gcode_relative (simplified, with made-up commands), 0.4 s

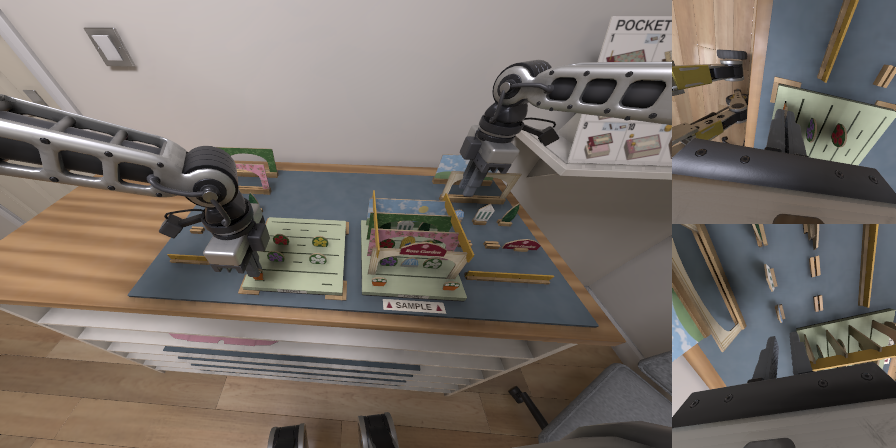R 509 -352 987, 0 0 -100, -99 17 0, 18. L 373 126 929, -1 0 -100, 98 -17 -1, 2. Base. Head -6 46. Camera 120 -8 1299, 69 -7 -72, -10 -100 0

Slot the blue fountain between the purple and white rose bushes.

T1 G91 G1 X1.0 Y-11.7 Z-45.1
T2 G91 G1 X0.0 Y0.0 Z0.0 A0.0 B0.0 C0.0 S0.0
